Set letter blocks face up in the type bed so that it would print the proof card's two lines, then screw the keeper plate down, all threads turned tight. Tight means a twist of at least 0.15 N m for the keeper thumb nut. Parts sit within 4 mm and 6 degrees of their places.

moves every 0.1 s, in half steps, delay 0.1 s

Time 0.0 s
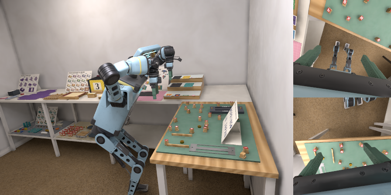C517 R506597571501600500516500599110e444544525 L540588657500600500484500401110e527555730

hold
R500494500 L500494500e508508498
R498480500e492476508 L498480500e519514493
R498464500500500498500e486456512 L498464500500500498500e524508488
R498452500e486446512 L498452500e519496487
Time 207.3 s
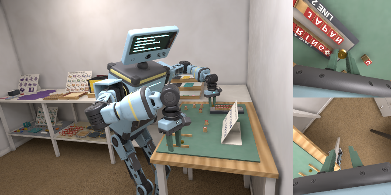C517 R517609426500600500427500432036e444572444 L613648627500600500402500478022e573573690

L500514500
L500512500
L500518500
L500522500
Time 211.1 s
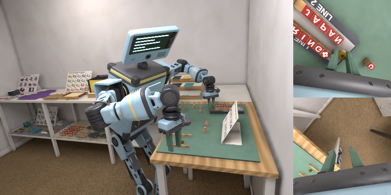C517 R517609426500600500427500432036e444572444 L613649627503599485402500478020e567570695

L500460500
L500464500
L500480500
L500494500
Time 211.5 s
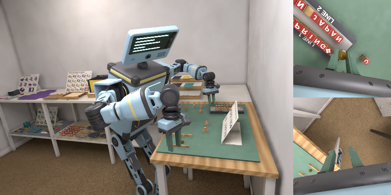C517 R517609426500600500427500432036e444572444 L613641627504599484402500478020e565570696

hold
hold
L500514500491500498500
L500526498485500498500
L500530498
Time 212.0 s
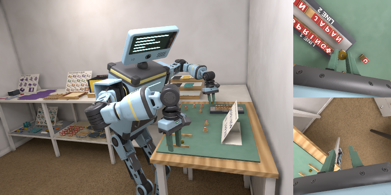C517 R517609426500600500427500432036e444572444 L613643627504598481402500478020e564569697

L500528500
L502522500500500498500
L500514500
L498510500
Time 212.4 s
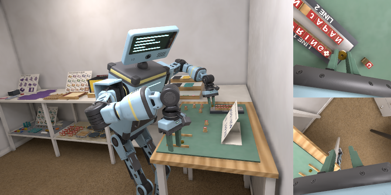C517 R517609426500600500427500432036e444572444 L613648627505597478402500478020e565569696

L500510500
L500512500
L500512498
hold
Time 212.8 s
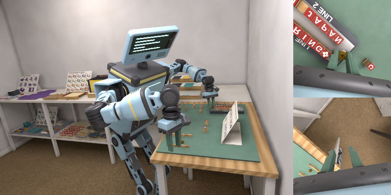C517 R517609426500600500427500432036e444572444 L613651627505597478402501478020e565569696

L501506498
hold
hold
L501504498498538500500
L501506498500576500500
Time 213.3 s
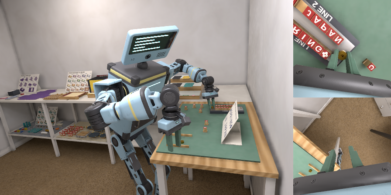C517 R517609426500600500427500432036e444572444 L613651627505597478402501482020e566570696

L501506498500592500500
L502506500500600500500
L502506500500606498500
L502506500500612498500
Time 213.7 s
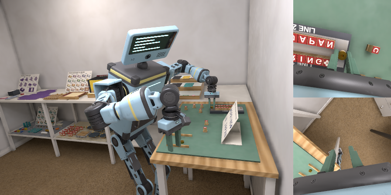C517 R517609426500600500427500432036e444572444 L612650627488597480414499551020e571572692

L504506499500616498500
L504506499500620498500
L504508499499618496500
L505508497498618499500
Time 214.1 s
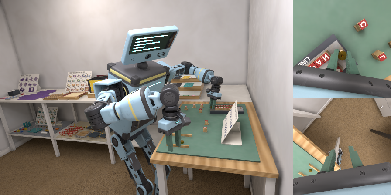C517 R517609426500600500427500432036e445572444 L612650628477597497484499599020e579577686

L505508497498620499500
L505508497498620499500
L505508497498618499500
L505508495498618499500
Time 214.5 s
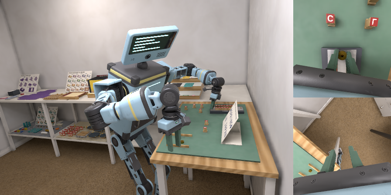C517 R516609426500600500427500432036e445572444 L612650628483597516566499575020e582579683

L505508495498620500500
L505508495498618500500
L504508493498618499500
L502508493498620499500
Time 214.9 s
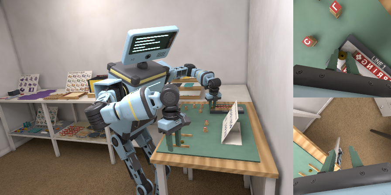C517 R516609426500600500427500432036e445572444 L613650628501597524600500496020e581579684

L502508493498620500500
Re500500502 L502508493498620500500e471486526
L500508492498618500500
L500508492498626499500
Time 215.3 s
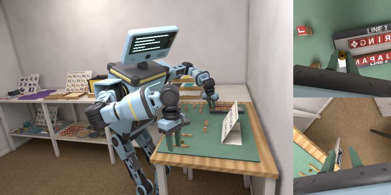C517 R516609426500600500426500432036e444572444 L613650628517597515564501423020e575575689

L499508494500616498500
L499508494500604500500
L499508494498598500500
L499508494498596500500
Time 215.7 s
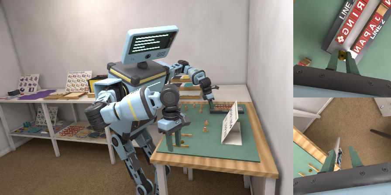C517 R517609426500600500427500432036e444572444 L613650628523597497484501401020e568570695

L499508496500590500500
L499508496500586500500e489498507
L500508498498558500500
L500508498498524499500
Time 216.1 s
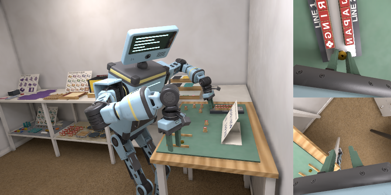C517 R516609426500600500427500432036e444572444 L613650627516597484428500431020e565569696

hold
hold
L500506498500500502510
L500504498503500505506
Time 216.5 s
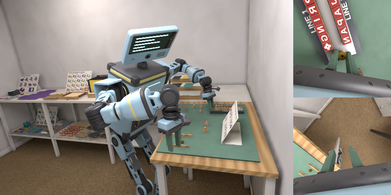C517 R517609426500600500427500432036e444572444 L613650627516597482424500435021e565569696

L500502502519500518500
L501500504533492531500
L500498502523452525500
L500498500509408510500
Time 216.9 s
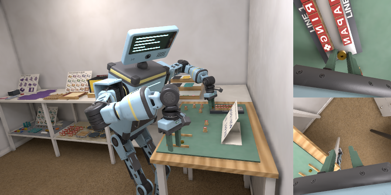C517 R517609426500600500426500432036e444572444 L613651627501600498429499430026e573573691

L498498500500386502500
L498498500500382500500
L500500502500382502500
L502502500500384502500
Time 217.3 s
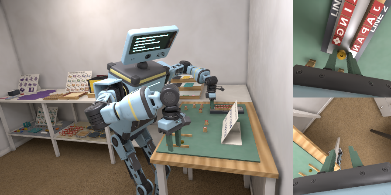C517 R517609426500600500427500432036e444572444 L613650628500600500506500400026e574573690

L500500500500384500500
L498500500500384500500e497502505
L500500500498382500500
L502500500498382500500
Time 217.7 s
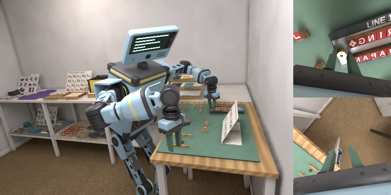C517 R517609426500600500427500432036e445573444 L613650628500600500581500441026e574573690

L500500500500382502500
L500500500500384502500
L500500500500384500500
L500500500500382500500
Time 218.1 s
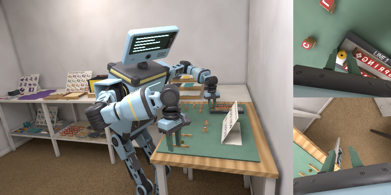C517 R517609426500600500427500432036e445573444 L613650627500600500596500526026e574573690

L500500500500384500500e500506502
L500500500500384502500
L500500500499382502500
L500502500500382500500
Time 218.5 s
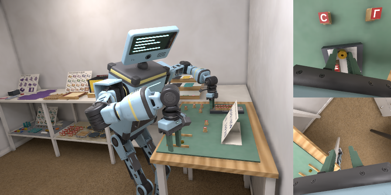C517 R517609426500600500427500432036e445573444 L613650628500600500541500591026e574574690

L500500500500382500500
L498500500500384502500
L500500500500384502500
L500500500500384500500
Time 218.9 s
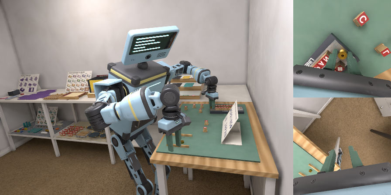C517 R517609426500600500427500432036e445573444 L613650628500600500454500589026e574573690

L500500500500382500500
L500500500500382502500e500506502
L500500500500384502500
L500500500500390500500
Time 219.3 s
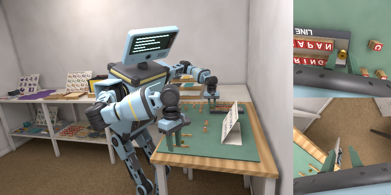C517 R517609426500600500427500432036e445573444 L613650628500600500402500520026e574574690

L500500500500432500500
L500502500498476500474
hold
hold
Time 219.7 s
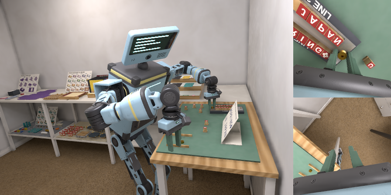C517 R517609426500600500427500432036e445573444 L613650627500600499402500479022e573574690

hold
L500500502502508500500
L500500502502550500500
L500500502500594500500
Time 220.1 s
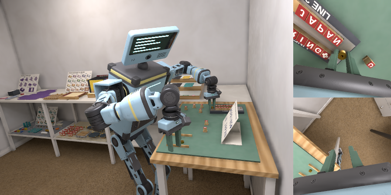C517 R517609426500600500426500432036e445573444 L613650627500600500400500495022e574574690

L502500501500614498500
L502500501500618498500
L502500501501618498500
L502500501501618498500
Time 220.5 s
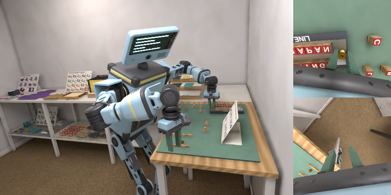C517 R517609426500600500427500432036e445573444 L612650628500600500432499573021e574573690

L502500500500618498500e500506502
L502502500500618498500
L502500500500618498500
L502502500500616498500
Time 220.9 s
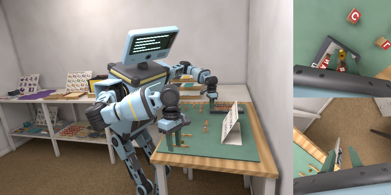C517 R517609426500600500427500432036e445573444 L613650628499600501514499599020e574574690

L501502498500618498500
L501502498498618499500
L501502498498618499500
L501502498498618499500
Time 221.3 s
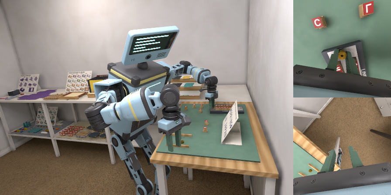C517 R517609426500600500427500432036e445573444 L613650628500600501586500551020e574573690

L501502498500616498500
Re498500500 L501502498500614498500e499506502
L501502498498612499500
L501502498498612499500
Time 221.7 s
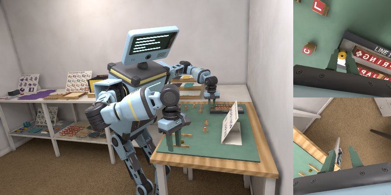C517 R517609426500600500427500432036e445573444 L613650628500600500595500468020e574574690

L501502498500612498500
L501502498500612498500
L501502498500612498500
L501502498500612498500
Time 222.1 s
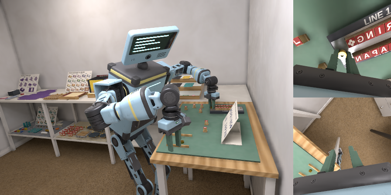C517 R517609426500600500427500432036e445573444 L613650628500600500538501408020e574573690

L501502498500612498500
L501502498500612498500
L501502498498612499500
L501502498498614499500
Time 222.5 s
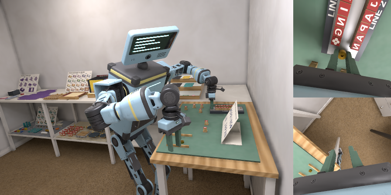C517 R517609426500600500427500432036e445573444 L613650628500600500456500410020e574573690

L501502498500590498500e500506502
L501502498500544500500
hold
hold
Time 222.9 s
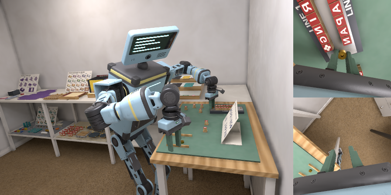C517 R517609426500600500427500432036e445573444 L613650628500600500423500436020e574574690

L501502498498500500510
L501502498498500499506
L500500500500490500500
L499498502500450500500
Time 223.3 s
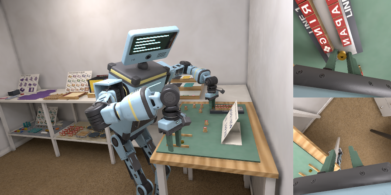C517 R517609426500600500427500432036e445573444 L613651627500600500425500434026e574574690

L500500500500406500500
L500500500500386502500
L500498500500382502500
L500498500500384502500
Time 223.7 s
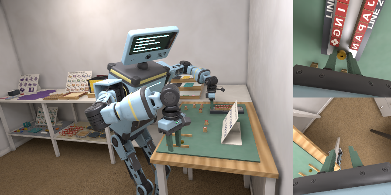C517 R517609426500600500427500432036e445573444 L613650628500600500494500400026e574573690

L500500500500382500500
L500500500500384500500
L500498500498386500500
L500500500498388500500e499504502
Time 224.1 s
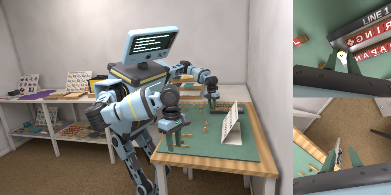C517 R517609426500600500427500432036e445573444 L613650628500600500572500431026e574573690

L500500500500388502500
L500500500500388502500
L498500500500388500500
L500500500500386500500
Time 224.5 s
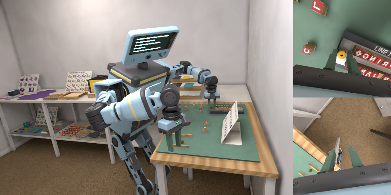C517 R517609426500600500427500432036e445573444 L613650628500600500600500509026e574573690

L500500500500384500500
L500500500500384502500
L500500500500382500500
L500500500500382500500e499506502
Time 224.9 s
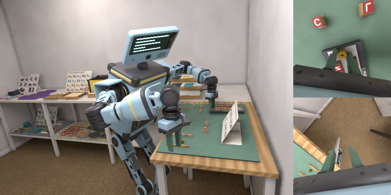C517 R517609426500600500427500432036e445573444 L613650628500600500556500583026e574573690

Re496496501 L500500500498382500500
L500500500498384500500
L500500500500384502500
L500502500500382502500
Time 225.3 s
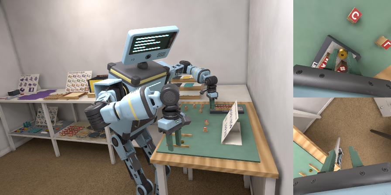C517 R517609426500600500427500432036e444572444 L613650628500600500471500596026e574573690

L502498500500382502500
L500500500500382502500e500506502
L500500500500382500500
L500500500500384500500
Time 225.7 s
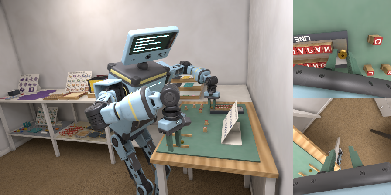C517 R517609426500600500427500432036e445573444 L613650628500600500407500537026e574574690

L500500500500384502500
L500500500500418502500
L500500500500464500474
hold
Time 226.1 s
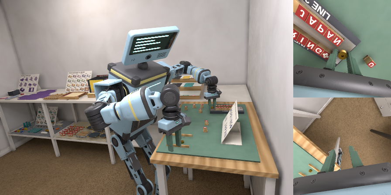C517 R517609426500600500427500432036e444573444 L613650628500600500402500479022e574574690

hold
hold
L502500500500502500500
L502500500500536498500
L502500500500584498500
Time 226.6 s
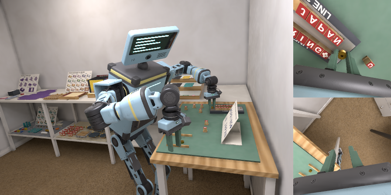C517 R517609426500600500427500432036e444573444 L613650628500600500401500489022e574573690

L502500500500612498500
L502500500500618498500
L502500500500618498500e500504502
L502500500500618498500
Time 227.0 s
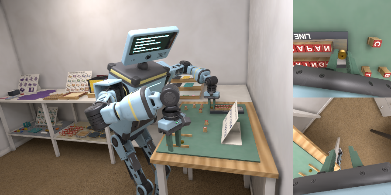C517 R517609426500600500427500432036e444572444 L612650628499600500427499568022e574574690

L504500499500620498500
L504500499500618498500
L504500499497618497500
L504500499497618497500
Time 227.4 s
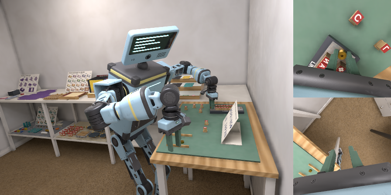C517 R517609426500600500427500432036e444572444 L612650628499600501508499600022e574573690

L504500499500618498500
L503500497500618498500
L503500497498618499500e499504502
L503500497498618499500
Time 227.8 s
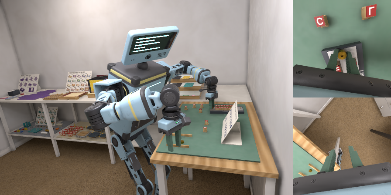C517 R517609426500600500427500432036e445573444 L612650628499600501582500557022e574573690

L503500497498616499500
L503500497498614499500
L501500498500614498500
L501500498500614498500
